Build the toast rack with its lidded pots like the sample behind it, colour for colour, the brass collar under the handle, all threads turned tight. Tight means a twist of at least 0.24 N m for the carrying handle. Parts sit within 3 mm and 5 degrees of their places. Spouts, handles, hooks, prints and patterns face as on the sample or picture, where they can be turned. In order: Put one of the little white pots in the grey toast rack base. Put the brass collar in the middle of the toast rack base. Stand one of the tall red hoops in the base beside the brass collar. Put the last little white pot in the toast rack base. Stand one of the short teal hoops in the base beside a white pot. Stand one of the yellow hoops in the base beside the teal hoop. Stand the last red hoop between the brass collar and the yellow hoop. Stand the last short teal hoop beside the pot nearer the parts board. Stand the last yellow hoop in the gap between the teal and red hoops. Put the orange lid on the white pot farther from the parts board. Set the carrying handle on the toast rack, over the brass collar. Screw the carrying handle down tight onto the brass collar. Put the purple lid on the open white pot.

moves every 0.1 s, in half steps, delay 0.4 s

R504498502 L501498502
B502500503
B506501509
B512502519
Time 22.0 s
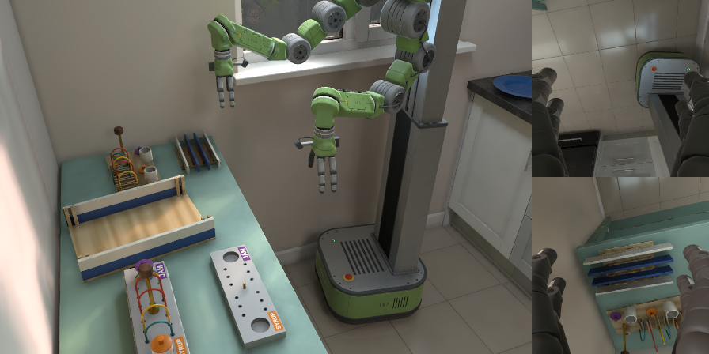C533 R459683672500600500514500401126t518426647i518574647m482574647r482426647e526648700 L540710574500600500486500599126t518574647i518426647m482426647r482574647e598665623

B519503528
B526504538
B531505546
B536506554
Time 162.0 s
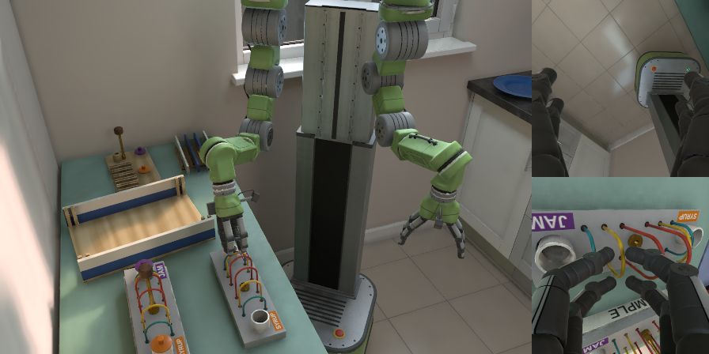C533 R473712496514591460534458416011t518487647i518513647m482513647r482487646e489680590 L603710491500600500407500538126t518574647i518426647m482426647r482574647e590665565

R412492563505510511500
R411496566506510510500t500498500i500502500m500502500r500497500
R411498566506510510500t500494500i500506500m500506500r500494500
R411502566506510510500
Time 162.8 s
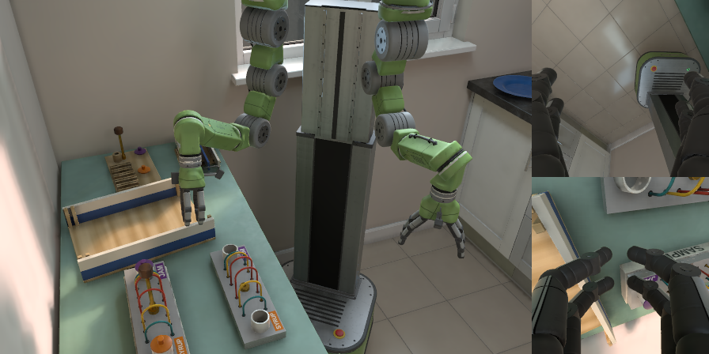C533 R440706520497594465527467410020t518482647i518517647m482517647r482483646e484680597 L603710491500600500407500538126t518574647i518426647m482426647r482574647e590665565

R423504577506510510500
R427504580506510510500
R431504582506510510500
R434506584507510512500
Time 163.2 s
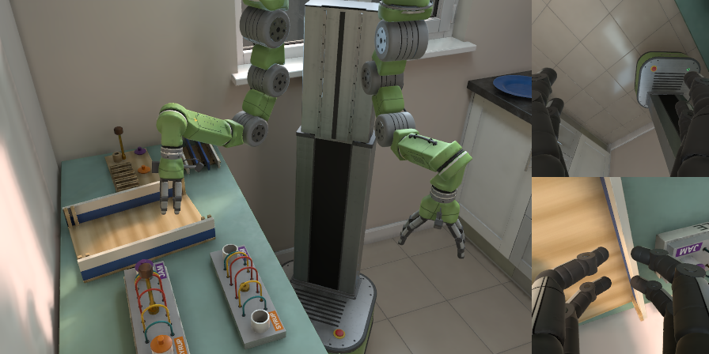C533 R422707535488595470523473407022t518481647i518519647m482519647r482481646e482680600 L603710491500600500407500538126t518574647i518426647m482426647r482574647e590665565

R438506587507510512500
R443506591508512509500
R448506595508512509500
R451506596508510509500
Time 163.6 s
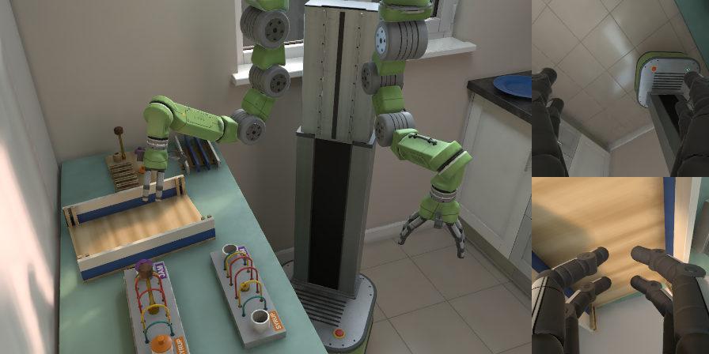C533 R406708553479595475518479404022t518481647i518519647m482519647r482481646e481680604 L603710491500600500407500538126t518574647i518426647m482426647r482574647e590665565

R457506599506512510500
R461508601506512510500
R465510601508512509500
R469510603511512510500
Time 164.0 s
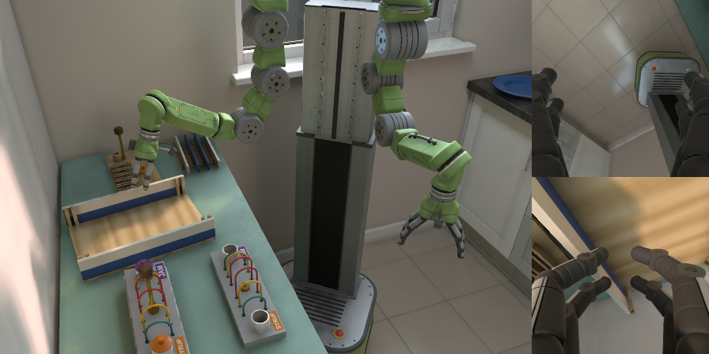C533 R395710573472594482512484402022t518481647i518519647m482519647r482481646e480680607 L603710491500600500407500538126t518574647i518426647m482426647r482574647e590665565

R475510604509512511500
R477510605508514509500
R479512604508514509500
R481516603511514510500
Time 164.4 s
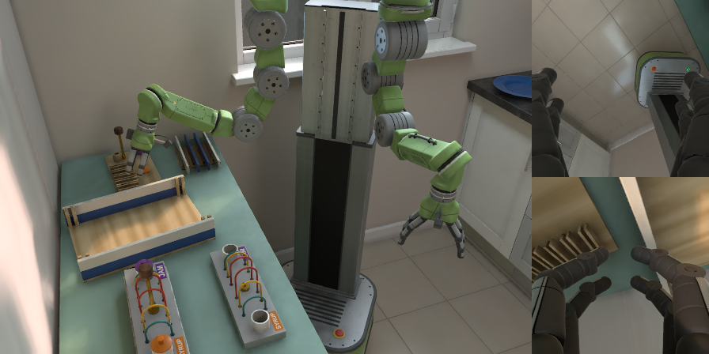C533 R387712595464593489504490401022t518481647i518519647m482519647r482481646e481681611 L603710491500600500407500538126t518574647i518426647m482426647r482574647e590665565

R483524599511514510500
R488532587508512509500
R493540561506508506500
R496542535505506504500
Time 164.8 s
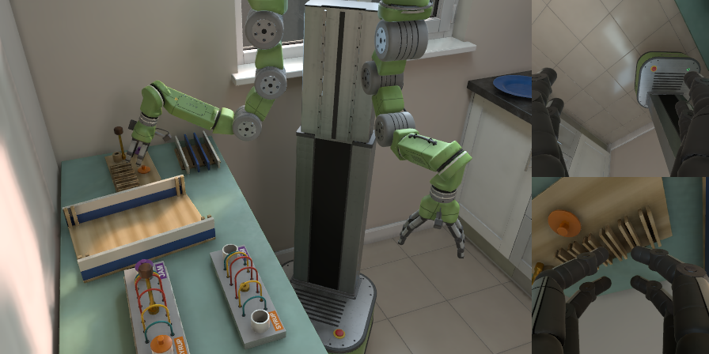C533 R382715618457590498495496400022t518481647i518519647m482519647r482481646e482682614 L603710491500600500407500538126t518574647i518426647m482426647r482574647e590665565

R498526515
R500508504
hold
hold
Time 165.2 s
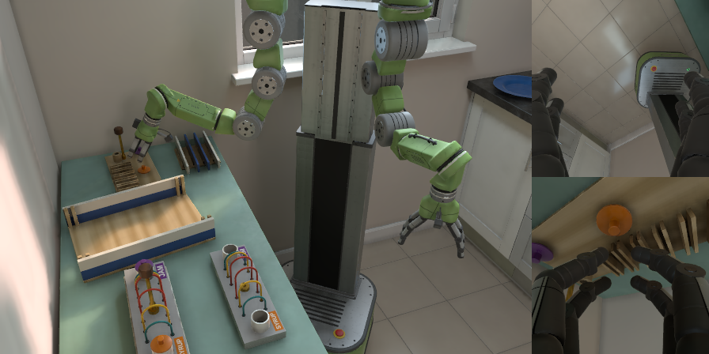C533 R380723632454589505489500401022t518481647i518519647m482519647r482481646e483683615 L603710492500600500407500538126t518574647i518426647m482426647r482574647e590665565

hold
hold
R503498501
hold
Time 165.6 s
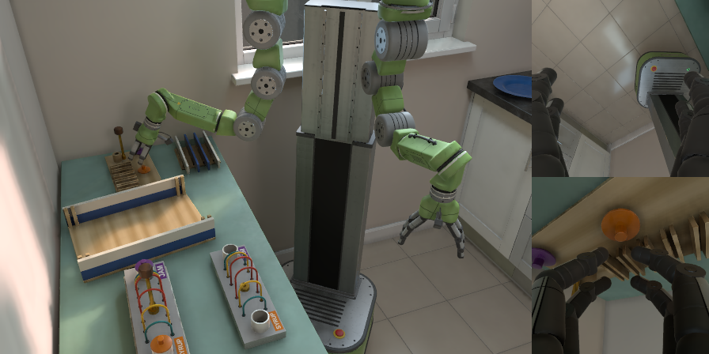C533 R380724633453588506488500401022t518481647i518519647m482519647r482481646e483683615 L603710491500600500407500538126t518574647i518426647m482426647r482574647e590665565

R502500499
R502500499
hold
hold
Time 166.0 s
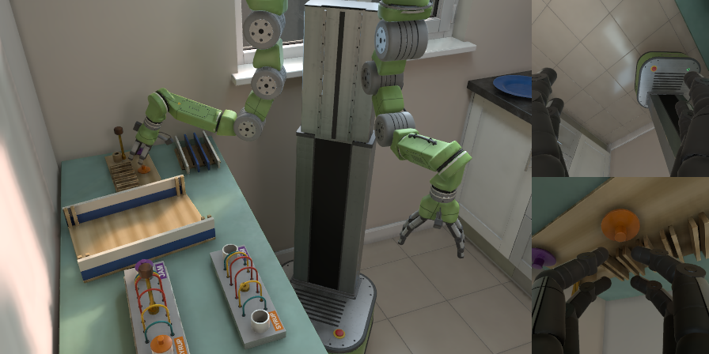C533 R380724633453588506488500401022t518481647i518519647m482519647r482481646e483683615 L603710491500600500407500538126t518574647i518426647m482426647r482574647e590665565

R501512502
R503528501
R503534501498500501500
R503530501
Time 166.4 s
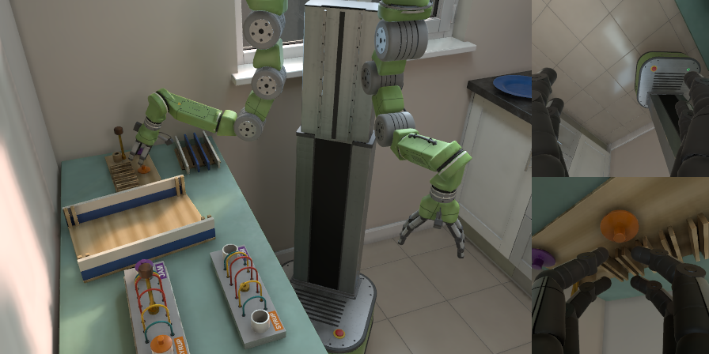C533 R380724632453588506488500401022t518481647i518519647m482519647r482481646e484683615 L603710491500600500407500538126t518574647i518426647m482426647r482574647e590665565

R501518502
hold
hold
Rt500504500i500497500m500496500r500502500
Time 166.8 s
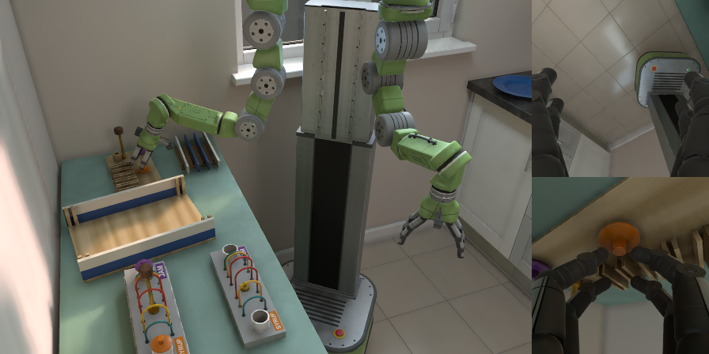C533 R380731632453588505488500401022t518481647i518519647m482519647r482481646e485684615 L603710491500600500407500538126t518574647i518426647m482426647r482574647e590665565

Rt500506500i500495500m500494500r500504500
Rt500506500r500504500
Rt500506500i500495500m500494500r500504500
Rt500503499i500495500r500505500
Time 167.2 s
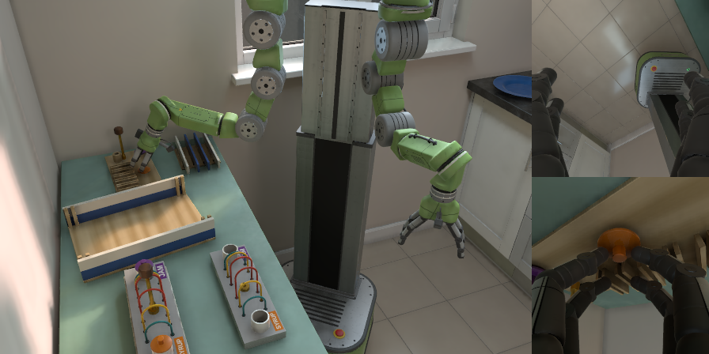C533 R380731632453588505488500401022t518482647i518519647m482518647r482482646e485684615 L603710491500600500407500538126t518574647i518426647m482426647r482574647e590665565

Rt500501499i500495500
Rt500505498i500496498m500496498r500502499
Rt500509497i500492497m500492496r500506497
R501500502t500511496i500491496m500491496r500507497
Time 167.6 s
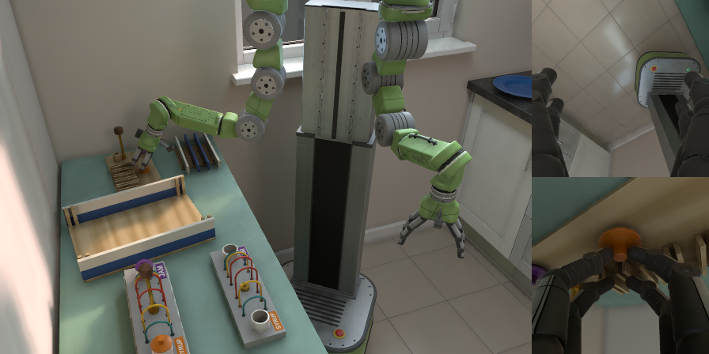C533 R380731632453588505488500401012t518487648i518515647m482511647r482487646e485684615 L603710492500600500407500538126t518574647i518426647m482426647r482574647e590665565

R501488502
R501476502t500507497i500492497m500497499r500502499
R500466500t500504498i500494498m500501500r500499500
R500466500i500495498
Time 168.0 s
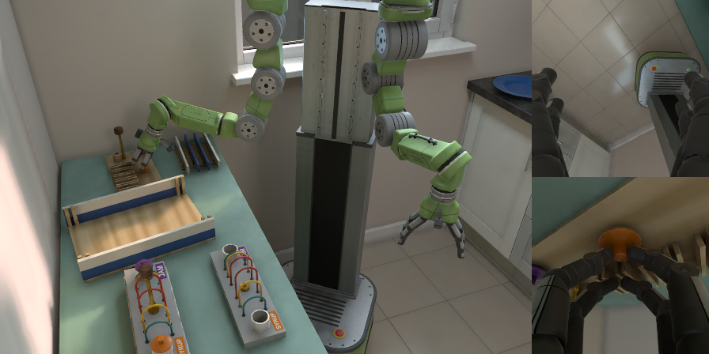C533 R380731632453588505488500401010t518488647i518514646m482505644r482492645e485684615 L603710491500600500407500538126t518574647i518426647m482426647r482574647e590665565

R501476502
hold
hold
hold
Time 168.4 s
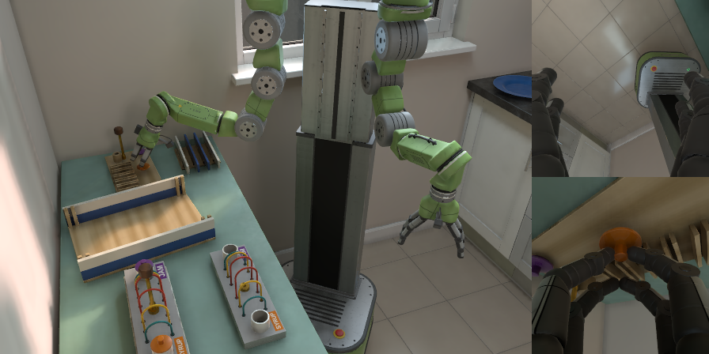C533 R380725632453588505488500401011t518488647i518514646m482506644r482491645e484683615 L603710491500600500407500538126t518574647i518426647m482426647r482574647e590665565

R500480493500498500500
R501462478500496500500
R501454452500490500500
R504456425499484498500
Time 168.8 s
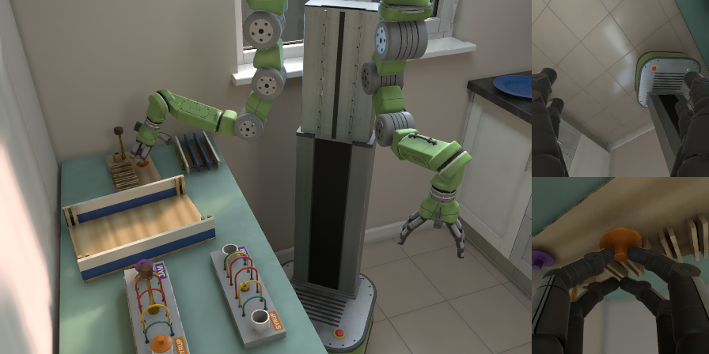C533 R380724632453588505488500401011t518488647i518515646m482506644r482491645e484683615 L603710491500600500407500538126t518574647i518426647m482426647r482574647e590665565

R506460405499480498500
R507468395500478500500
R508476394500476500500i500493498m500499500r500501500
R511478395498476501500t500505498i500492497m500498499r500502499
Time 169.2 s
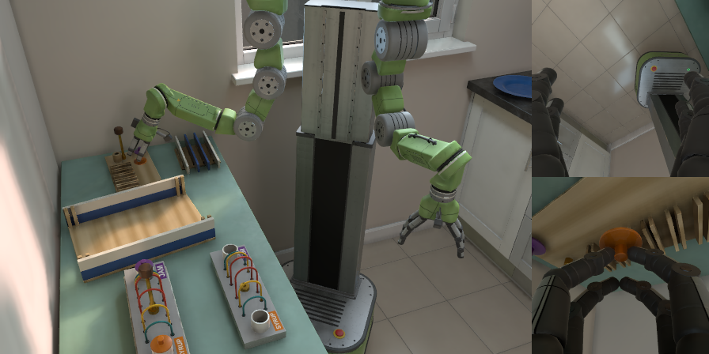C533 R380716622453588502495500400011t518488647i518515646m482506644r482491645e483682614 L603710492500600500407500538126t518574647i518426647m482426647r482574647e590665565

R516480396497478499500t500506498i500491497m500497499r500503499
R522482398497478499500t500507498i500490497m500496499r500504499
R526482397498478501500t500508497i500489496m500496498r500504498
R532482399498478501500
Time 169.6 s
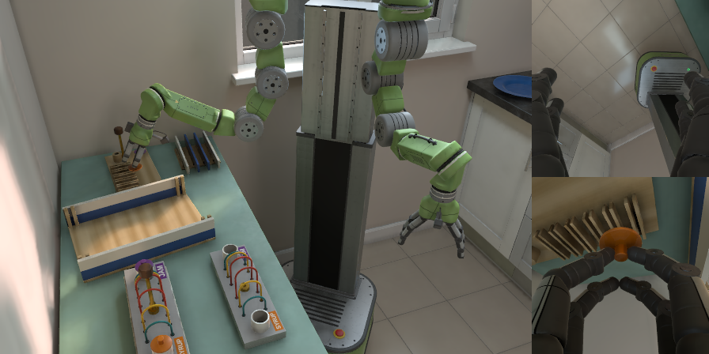C533 R381710599453588495512500401011t518488647i518514646m482506644r482491645e482681611 L603710491500600500407500538126t518574647i518426647m482426647r482574647e590665565

R539484399499478498500t500507497i500491496m500498499r500502499
R543484401499480498500i500490496m500497499r500503499
R547486404498480501500i500489496r500504499
R550486406498480501500
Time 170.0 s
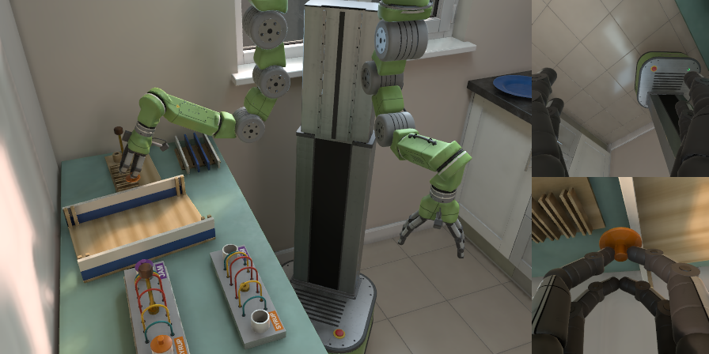C533 R386707576455588487527500404010t518488647i518514646m482505644r482492644e482681607 L603710491500600500407500538126t518574647i518426647m482426647r482574647e590665565

R554486408497480499500
R557488409499480498500i500491497m500498499r500502499
R560490410499480498500i500490496m500497498r500503498
R563490410497480499500i500489496m500496498
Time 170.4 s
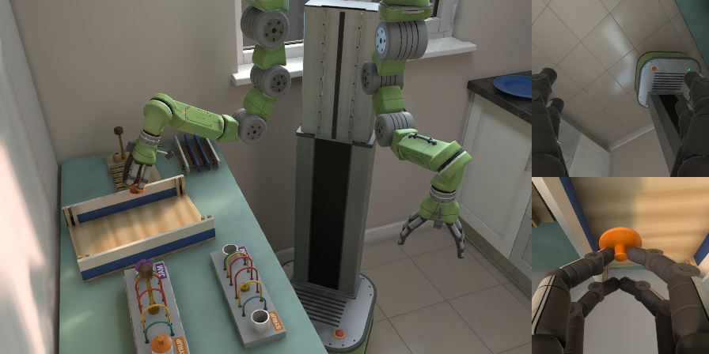C533 R396704555457588481541500409010t518488647i518514646m482505644r482492644e482680604 L603710491500600500407500538126t518574647i518426647m482426647r482574647e590665565

R562490413497480499500
R565490414499480498500
R566490416499480498500
R566490416500482500500
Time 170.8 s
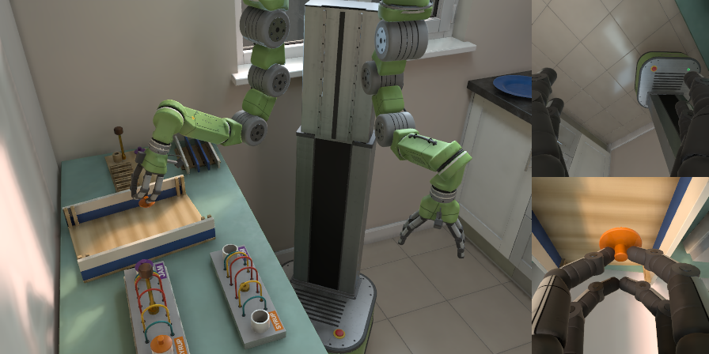C533 R408702534461588475554500416010t518488647i518514646m482505644r482492644e482679599 L603710491500600500407500538126t518574647i518426647m482426647r482574647e590665565

R566490416498482501500
R568492416497480499500
R569494418499480498500
R569494418499480498500
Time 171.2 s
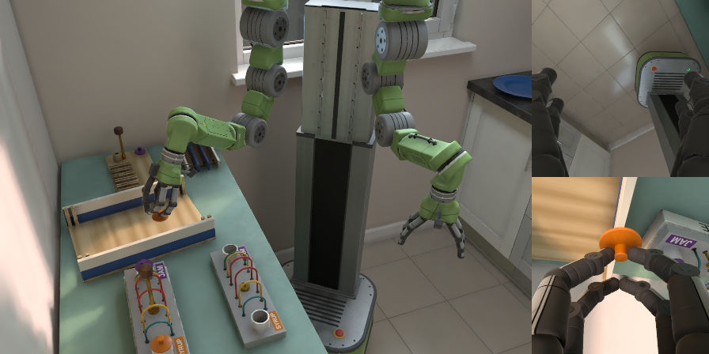C533 R422700515465589470565500424010t518488647i518514646m482505644r482492644e483678591 L603710491500600500407500538126t518574647i518426647m482426647r482574647e590665565

R569494418499480498500
R572496419499480498500
R573498420497480499500
R574502422497480499500
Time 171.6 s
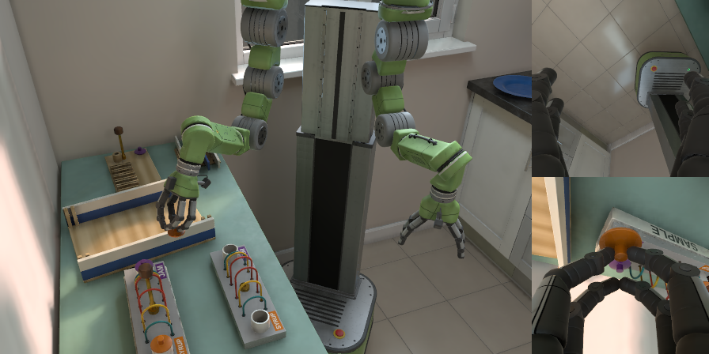C533 R436699496469589465575500434010t518488647i518514646m482505644r482492644e484675582 L603710491500600500407500538126t518574647i518426647m482426647r482574647e590665565

R574504425497478499500
R575508426500478500500
R578514429500476500500
R579520431497476499500
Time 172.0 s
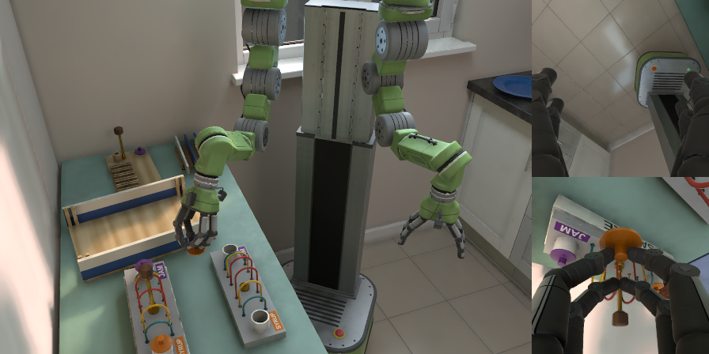C533 R452699477475588461584499446010t518488647i518514646m482505644r482492644e486671572 L603710491500600500407500538126t518574647i518426647m482426647r482574647e590665565

R580526435497476499500
R579530438499476498500
R576540444499478498500
R569548451497478499500
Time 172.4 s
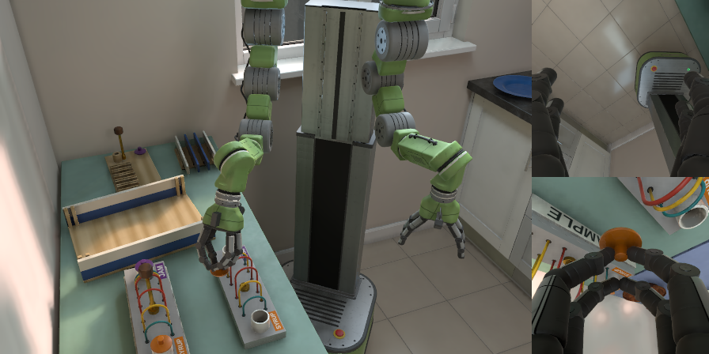C533 R469702461482589457592500460010t518488647i518514646m482505644r482492644e490666562 L603710491500600500407500538126t518574647i518426647m482426647r482574647e590665565

R547552466497484499500
R526548482499490498500
R511530495
hold
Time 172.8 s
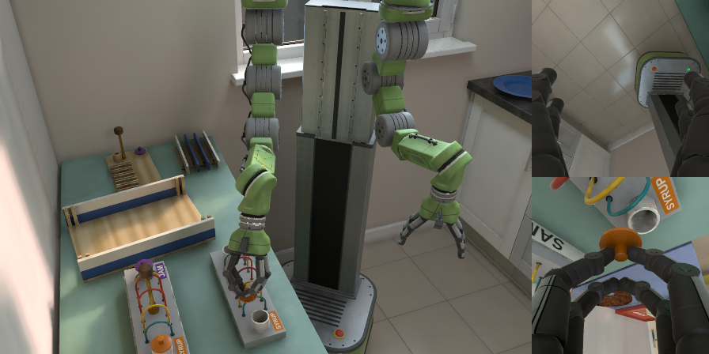C533 R486711448490589455597499476010t518488647i518514646m482505644r482492644e495660553 L603710491500600500407500538126t518574647i518426647m482426647r482574647e590665566

Rt500506498i500491497m500498500r500502500
Rt500504499i500494498m500501501r500499501
hold
hold
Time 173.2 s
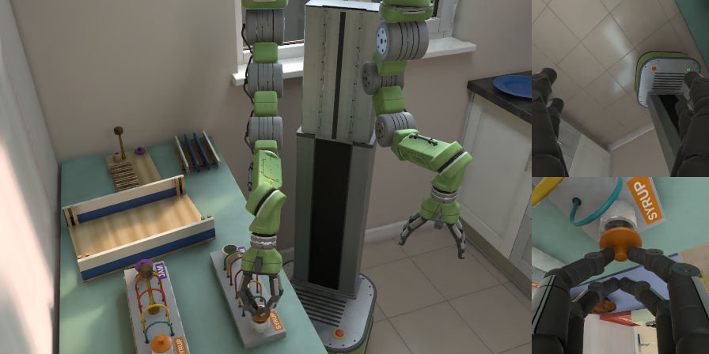C533 R490718445492589454598499481010t518488647i518514646m482505644r482492644e496659551 L603710491500600500407500538126t518574647i518426647m482426647r482574647e590665566

R497498502
R495498503
hold
hold
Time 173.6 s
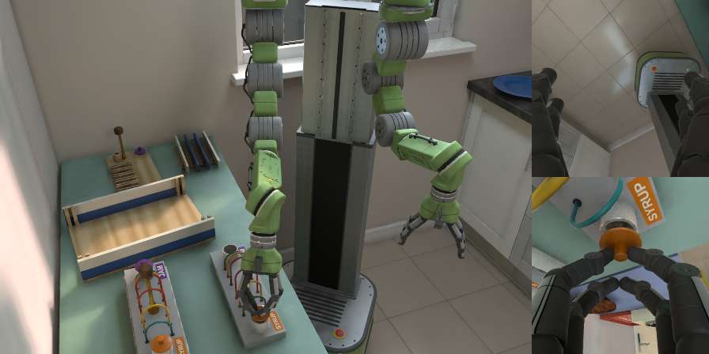C533 R490718445492589454598499481011t518487647i518514646m482506645r482491645e496659551 L603710491500600500407500538126t518574647i518426647m482426647r482574647e590665566

hold
R498504504
R498512504499500498500
R499516505
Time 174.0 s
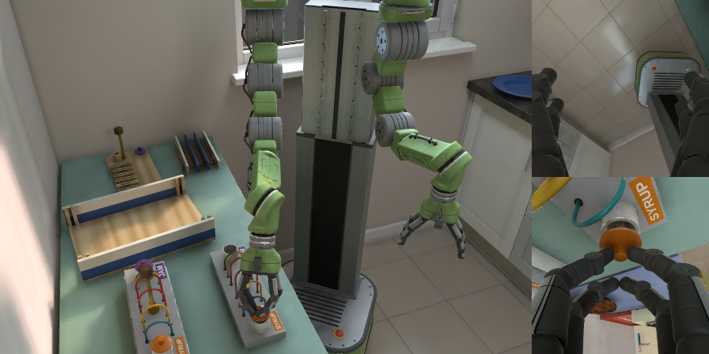C533 R489718445492589454598499481011t518487647i518514646m482506645r482491645e496659551 L603710491500600500407500538126t518574647i518426647m482426647r482574647e590665566

R498514504t500503499i500496499
R499508503t500501500i500499500
Rt500499500i500501500m500501500r500499500
Rt500498500m500502500r500498500
